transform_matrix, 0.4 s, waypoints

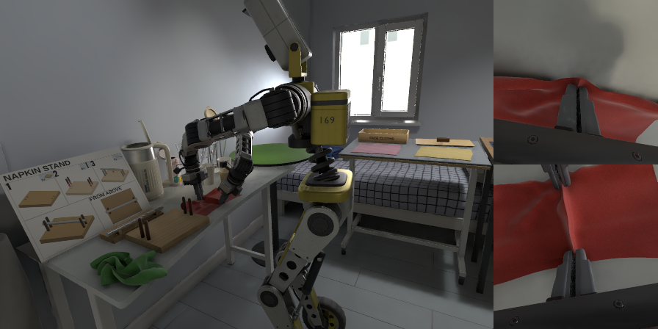R 367 18 767, 57 -9 -82, -16 -99 0, 3. L 485 -1 765, -16 2 -99, -16 -99 0, 2. Base. Camera -188 1001 1240, 39 -88 -28, -92 -38 -7
right matrix: 0.806 -0.163 0.569 0.367 -0.134 -0.987 -0.092 0.018 0.576 -0.002 -0.817 0.767; gripper: 0.003
left matrix: 0.974 -0.161 -0.160 0.485 -0.159 -0.987 0.023 -0.001 -0.162 0.003 -0.987 0.765; gripper: 0.002
base: 0.000 0.000 0.000

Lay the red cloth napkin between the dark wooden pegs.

right matrix: 0.809 -0.146 0.569 0.367 -0.119 -0.989 -0.085 0.017 0.575 0.001 -0.818 0.777; gripper: 0.000
left matrix: 0.977 -0.145 -0.155 0.484 -0.143 -0.989 0.021 -0.001 -0.157 0.002 -0.988 0.774; gripper: 0.000
